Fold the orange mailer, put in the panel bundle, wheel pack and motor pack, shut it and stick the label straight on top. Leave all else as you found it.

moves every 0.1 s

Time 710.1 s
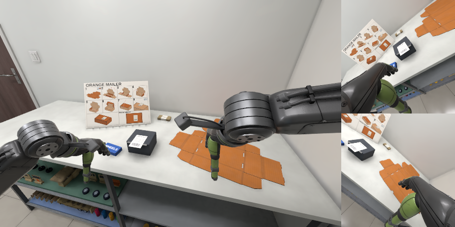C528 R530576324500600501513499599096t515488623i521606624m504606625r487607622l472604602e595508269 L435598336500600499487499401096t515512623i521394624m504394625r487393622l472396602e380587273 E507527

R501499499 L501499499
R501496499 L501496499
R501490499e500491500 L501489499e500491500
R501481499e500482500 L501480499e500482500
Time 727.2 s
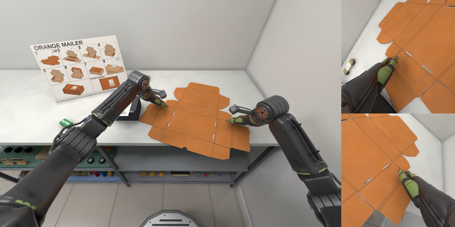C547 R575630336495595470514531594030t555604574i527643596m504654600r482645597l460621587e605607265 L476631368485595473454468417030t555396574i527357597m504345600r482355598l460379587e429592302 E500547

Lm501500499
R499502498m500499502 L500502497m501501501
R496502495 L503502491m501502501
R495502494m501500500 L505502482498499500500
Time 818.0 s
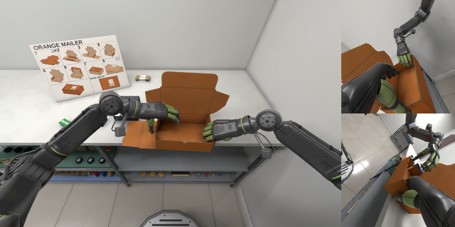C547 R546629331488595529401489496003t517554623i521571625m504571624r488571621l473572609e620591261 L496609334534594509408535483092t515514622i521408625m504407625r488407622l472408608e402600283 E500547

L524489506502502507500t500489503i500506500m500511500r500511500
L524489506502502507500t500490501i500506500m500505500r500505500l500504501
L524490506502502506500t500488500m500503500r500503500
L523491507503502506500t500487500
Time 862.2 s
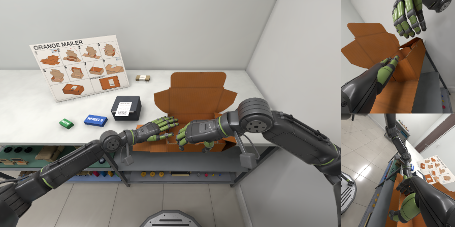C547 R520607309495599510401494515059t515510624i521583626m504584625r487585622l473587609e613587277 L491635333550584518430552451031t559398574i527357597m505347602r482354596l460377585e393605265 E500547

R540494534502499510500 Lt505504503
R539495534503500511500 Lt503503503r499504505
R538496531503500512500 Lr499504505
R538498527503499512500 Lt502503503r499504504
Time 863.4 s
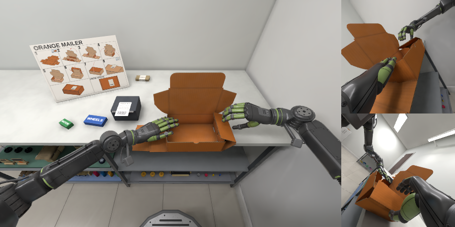C547 R561612339435572523427432504059t515510624i521583626m504584625r487585622l473587609e618597257 L491635333550585518430552451027t549394575i527357597m505347602r482357599l460377585e393605265 E500547

R480507500505498504500e492511502 Lt500502502r501502502
R475500499505501498500 Lt502502502
R473499499505503495500t501500500 Lr501500501
R481499500503502496500 Lt503503502
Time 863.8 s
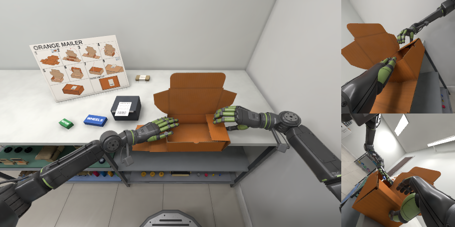C547 R551614339435570529427432499060t515509624i521583626m504584625r487585622l473587609e615600257 L491635333550585518430552451027t550394574i527357597m505347602r482357599l460377585e393605265 E500547

R492499500501501498500t501501501 Lt503503502r501500501
Lr501501501
Lr500501501
Lt503502503r499502503
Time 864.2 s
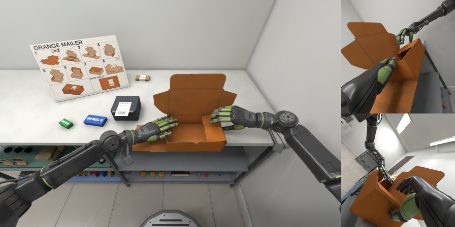C547 R549614340436571530425433499060t515509625i521583626m504584625r487585622l473587609e615600257 L491635333550585518430552451028t549395574i527357597m505347602r484355597l460377585e393605265 E500547

Rt500499500i500497500m500497500r500496500l500496500 Lr498503503
R499502500500500494500t500498500i500488500m500488500r500488500l500487500 Lt501501502r498501501
R499504501500499486500m500488500r500488500l500488500
R499504502501500483500i500487500m500488500r500488500l500488500
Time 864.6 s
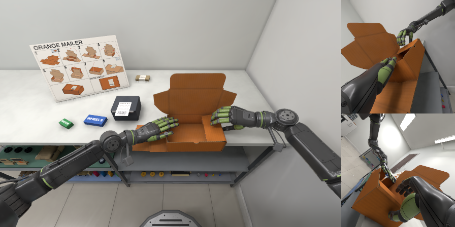C547 R550615340443577529419441499051t515507625i521574626m504574625r487575622l473575609e617597258 L491635333550585518430552451028t549394574i527357597m505347602r482355597l460377585e393605265 E500547

R499505503502501482500t500498500i500489500m500488500r500488500l500490500 Lr499500500
R498506503502501482500t500508500i500496499m500499500r500495500l500496500
R499506504503501482500r500498500l500499500 Lr499500500
R500507504504501483500t501510499i500497499m500502500r500498500l500498500 Lr500501500
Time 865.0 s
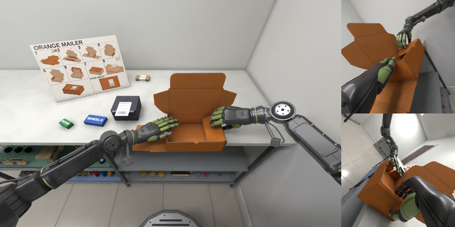C547 R550618341466588533406465498040t515513625i521567625m504569625r487566622l473568609e619592262 L491635333550585518430552451027t549394574i527357597m505347602r482354596l460377585e393605265 E500547

R501508504506502485500t501508499i500494500m500496500r500495500l500495500 Lr500501500
R501508505508502488500t500507499i500493499m500494499r500494500l500494500 Lr500502501
R502508505509501490500t500506499i500493499m500494499r500494500l500494500 Lr500503502
R502510505508501492500t500506500i500493499m500495500r500495500l500495500e502497498 Lt501502503
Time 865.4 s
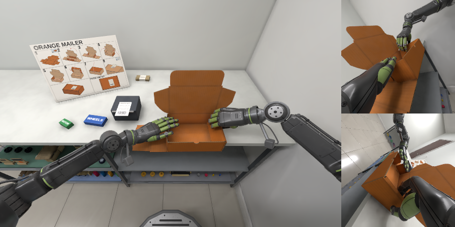C547 R551622344483589542402482498028t515521624i521563625m504564625r487560622l473562609e620590263 L491635333550585518430552451027t550394574i527357597m505347602r482355597l460377585e393605265 E500547

R502511505507501494500t500506499i500493499m500496500 Lr501502501l500502502
R502510505504501496500t500507499i499493499m500496500r501497499l500497500 Lr501501501
R501509504501500497500t500507498i499492498m500495499r501497499l500496500 Lr501500501l500501501
R500505503t500507498i500492498m500495499l500496500 Lr500499500l500499498
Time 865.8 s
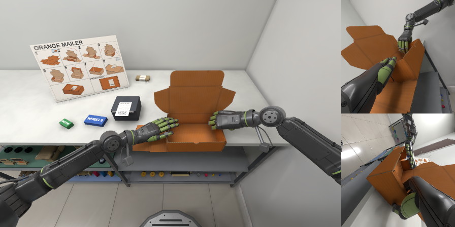C547 R552627346491586550400491498012t516530623i520555624m504558624r488556622l472557609e620590263 L491635333550585518430552451027t550394574i527357597m505347602r483357598l460379587e393605265 E500547

Rt500507499i500493499m500496500r500498499l500499500 Lt500502504r500500501
Rm500497500l500499500
Rt500503500 Lr500501502l500499499
Rt500502500i500495499m500497500 Lr500502503
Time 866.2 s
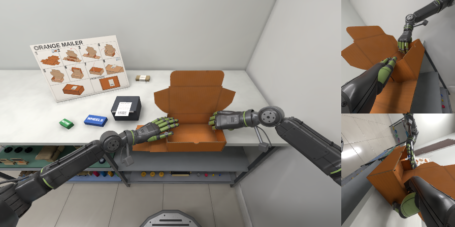C547 R552627346492586550400492498006t516532623i521553625m504554625r488555621l472556610e620590263 L491635333550585518430552451028t551394575i527357597m505347602r482356598l460377585e393606265 E500547

R501501501t500499501i500496500m500498501r500501500 Lt500503503r500501502l501500501
R501503500502501500500t500498501i500497500m500499500l500498499 L499508498t501503503r500500501l501500500
R502505500504501500500t500498501 L499508496t500502503
R502507499t500498500i500498499l500499500 Lt500501503
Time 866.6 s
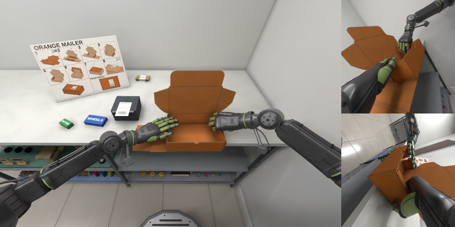C547 R552628346492585553400492498008t515530624i521552626m504554625r488556621l472555609e620591262 L491635333550585518430552451028t549395575i527357597m505347602r482353595l461377585e393605265 E500547

R502508499502500501500t500501501i500503500m500505500r500505500l501503500 L499508496499500502500t500501502r500504504
R501508500i500512499m500510500r500507500l501509500 Lr501504505
R501505500501501500500i500513499m500510500l501509500 Lt501502502r501503503
R500503499i499512499m500504500l501508499 Lt502502502
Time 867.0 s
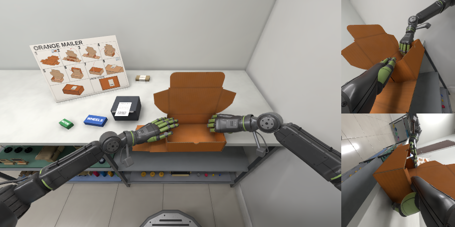C547 R552630347492583555400491498016t515531625i521561625m504563625r488562621l472563610e620592260 L490635332550585518430552451027t547394575i527357597m505347602r483355598l461377585e392606264 E500547

R499502499l500502500 L499508498r500502502
Ri500505500 Lr500501500
Ri500502500m500498500 Lt502502502
Ri501500501 Lr499500500
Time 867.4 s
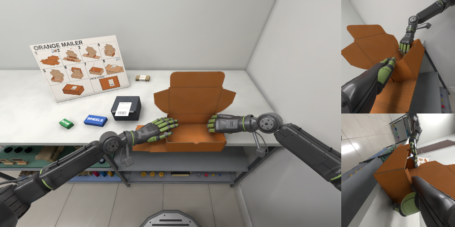C547 R553631346492583554400492498019t515531625i520567624m504563625r488563621l472565609e620592260 L490635332550585518430552450027t547394574i527357597m505347602r483357598l461377585e393606264 E500547

Ri501499501 Lr499502502l500500501
Rt500505500i501503501m500499500r500497500l500496500 Lr499502502
R501499501502500501500t500506500i500498501r500496500l500494500 Lr500501501
R502497503505500502500t500506500m500500499r500496500l500494500 Lt502501503r500501501l499499499
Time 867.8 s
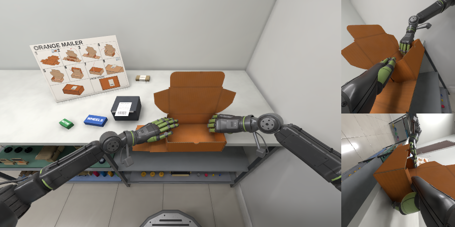C547 R553630347491582556400490498015t516534625i521567625m504563625r488561622l472561610e620592260 L491635332550585518430552450027t547394574i527357597m505347602r482357599l460377585e393606264 E500547

R502496504508501502500t500500499i500496500r500501500l500496500 Lt501501503l499499498
R503496505509501502500i500494500l500500499 Lr500501501l500500499
R503497505506501502500i500495500m500501501 Lt499502503l500499498
R503499503i500495500 Lt503504503l500499499
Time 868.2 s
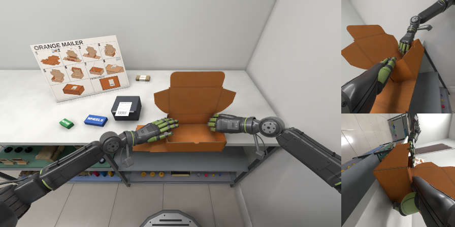C547 R553629348490577563401488498014t516534624i521561626m504564625r488563622l473562609e621592258 L491635332550585518430552451027t548393574i527357597m505347602r482357599l460378587e393606264 E500547

R503500502t500507498i500496498m500499499r500499500 Lt503503503r500500501
R503501502t501517494i500491496m500496498r500498499
R503502502t502526489i499487494m500494497r500496499 Lr500500501l500498498
Ri499489496m500495498l499498500 Lr500499500
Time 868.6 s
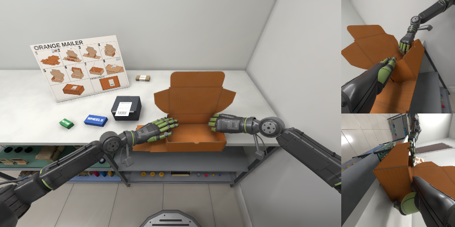C547 R554629349491577564401489499005t516539623i521557624m504560623r487561621l473562609e621592257 L491635332550585518430552451027t549394574i527357597m505347602r482355597l460377585e393606265 E500547

R502501501501499501500l499497500
Rr500497499 Lt503503503r500500499
Ri500489496m500496499l500496499 Lr500502502
Rt502521491i500490496m500497499 Lr499502502
R502503501t502517494i500493498m500498500 L501508497498501501500r499502502
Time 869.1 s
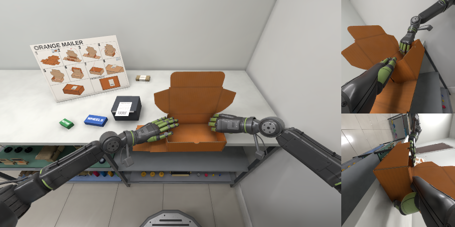C547 R554629349491577564401489499004t515539623i521557624m504559624r487561621l474562609e621592258 L491635333550585519430552451028t549395575i527357597m505347602r483354596l460376585e393606265 E500547

R502505501t501514495i499495498m500499500r501498499l499497499 L501508496495501500500t503502502r499501501
R502507500t501512496i499496499 Lr499502502
R502509501t501511496m501500500r500499500l499498500 L500508497497500501500t503501501r499501501
R503511501t501510497i500497499 Lt502501500r499503502
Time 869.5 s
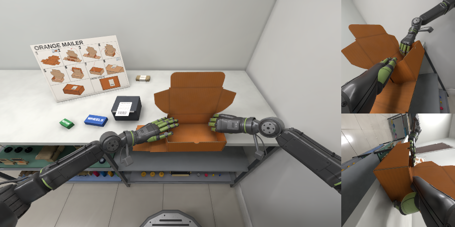C547 R554630349491577564401489499006t515538623i521557625m504560624r487561621l473562609e621592258 L491635332552584516431552449028t549395576i527357597m505347602r483353596l460376585e393605265 E500547

R503512501501498501500l500499500 Lt502501500r499502501
R503513501t501509497l500498500 Lt503501500r499503502
Lt503500500r499502501
Rm499500500 Lt503500499r499503502
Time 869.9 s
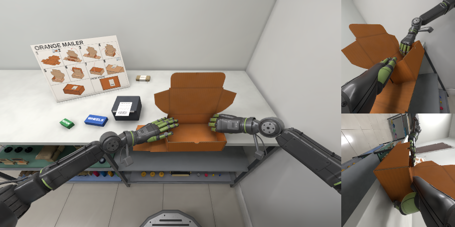C547 R554630349491577563401489499006t514538623i521557624m505560624r487561621l473562610e621593258 L491635332552584516431552449028t550395575i527357597m505347602r482354596l460376585e393606265 E500547

Rt502508497 Lt503501499r499502501
Rt502507498i500498499 Lt503502500r499503501
R502514501t501506498m500501500 Lt504502500r498501499
R502515500t501505499i500499500 Lr499500498
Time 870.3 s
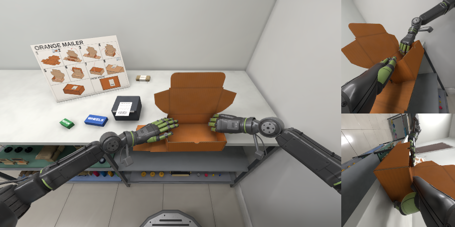C547 R554630349491577563401489499007t514537623i521558624m504561624r487561621l473562610e621593258 L491635332552584515431552449027t550394573i527357597m505347602r481355596l460376585e393606265 E500547

R502516500t501504499 Lt504502502r500500499
R502518500 Lr501500501
Rt502504499 Lt502502503r501500502
Lt501502503r501500502
